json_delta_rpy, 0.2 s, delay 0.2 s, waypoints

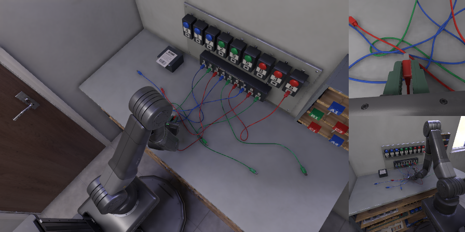R 518 86 63, 75 30 -59, 39 -92 3, 13. Base. Camera 229 -345 1145, 25 37 -90, 66 -74 -12

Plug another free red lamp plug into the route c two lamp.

{"arm": {"position": {"x": 46.2, "y": -71.4, "z": 70.2}, "rotation": {"roll": -18.0, "pitch": 0.3, "yaw": 5.8}, "grip": 0.00}, "base": {"forward": 0.0, "left": 0.2, "turn_left": 0.0}}
